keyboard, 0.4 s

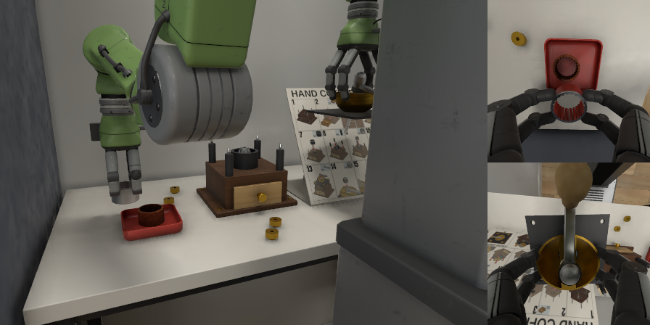R 244 29 719, 0 100 0, -88 0 -47, 79, tips 19 -48 147, 18 46 147, -18 46 147, -18 -48 147. L -227 211 587, 0 100 0, 38 0 -93, 35, tips 19 26 130, 18 -25 130, -18 -25 130, -18 26 130. Base. Camera 287, 0 25 97, 100 0 0

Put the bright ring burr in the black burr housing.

R> x15 L> d72 r46 w58 x15
